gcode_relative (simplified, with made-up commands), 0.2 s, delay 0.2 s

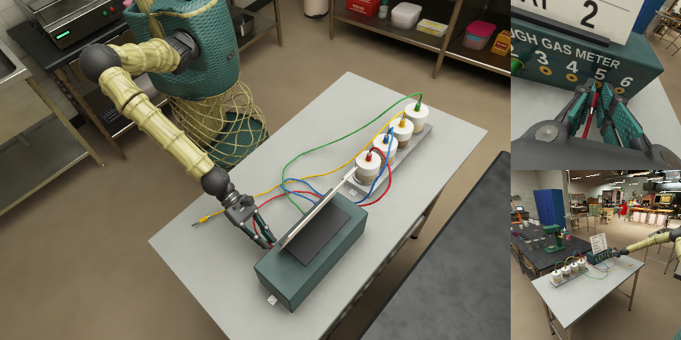R 836 -756 73, 82 -23 -53, -27 -96 0, 14. Camera 1143 -1057 968, -42 45 -79, 85 51 -15

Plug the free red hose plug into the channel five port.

G91 G1 X4.2 Y-1.5 Z0.3 A0.0 B0.0 C0.0 S0.0
